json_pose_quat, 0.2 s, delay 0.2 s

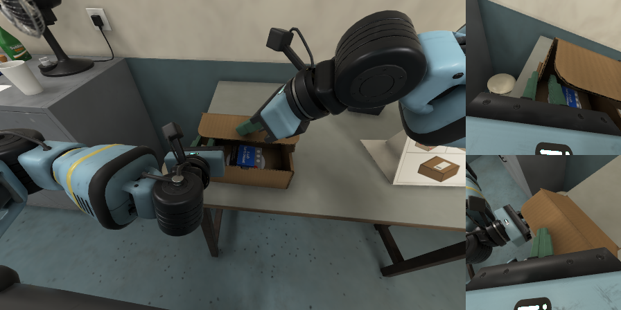R 494 25 1004, 29 65 -71, 92 -40 0, 0. L 532 121 926, 96 8 -28, 10 -99 7, 22. Base. Head 8 47. Camera 221 11 1217, 68 9 -73, 13 -99 0
{"right": {"position": [0.494, 0.025, 1.004], "rotation": [0.208, -0.773, -0.506, -0.322], "gripper": 0.000}, "left": {"position": [0.532, 0.121, 0.926], "rotation": [0.004, -0.796, -0.061, -0.602], "gripper": 0.022}, "base": [0.000, 0.000, 0.000], "head": [0.133, 0.817]}

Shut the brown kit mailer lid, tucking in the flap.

{"right": {"rotation": [0.207, -0.773, -0.506, -0.322]}, "left": {"position": [0.505, 0.144, 0.935], "rotation": [0.007, -0.834, -0.060, -0.548]}}
